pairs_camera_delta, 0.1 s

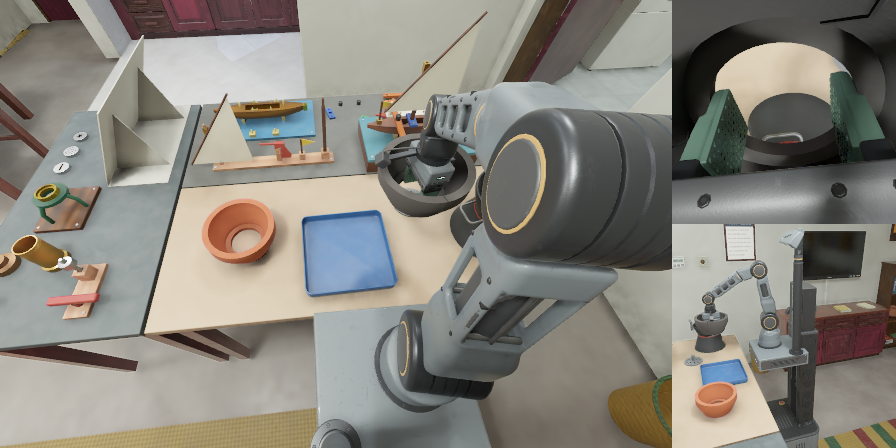R 189 -82 633, -2 55 84, -25 -81 52, 59. Base. Head -5 57. Camera 738, 0 -54 -84

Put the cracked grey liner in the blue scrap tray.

position x=-54 y=+11 z=-5 rotation rx=+0.3 ry=-0.5 rz=+0.3 grip=+10 | base forward=+0 left=+0 turn_left=+0.0 | head pan=-0.1 tilt=+0.0
